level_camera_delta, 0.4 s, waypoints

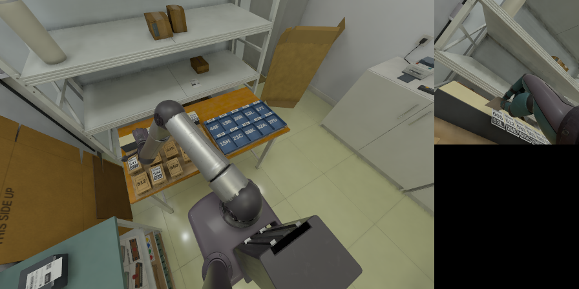R -467 702 539, -33 72 61, -33 -69 64, 0, tips 15 40 124, 17 52 126, 6 44 68, -10 41 61, -21 40 55. Base. Camera 1619, 0 83 56, 100 0 0

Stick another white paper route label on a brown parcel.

R626503404489505498500t500504498i501496499m500500500r500500500l501500500 B500500500
